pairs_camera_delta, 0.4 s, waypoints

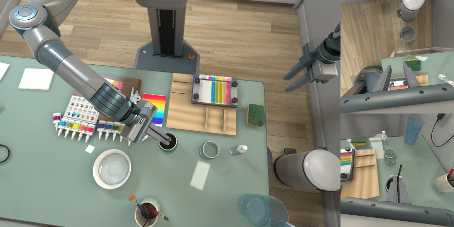R -15 96 636, 57 51 64, -45 85 -28, 5. L 445 -114 658, 1 32 95, -8 95 -31, 40. Base. Camera 770, -1 -32 -95

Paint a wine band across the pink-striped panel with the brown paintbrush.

R: position x=-2 y=-27 z=-71 rotation rx=-0.1 ry=+0.1 rz=+0.6 grip=-5 | L: position x=+0 y=+0 z=+0 | base forward=+0 left=+0 turn_left=+0.0
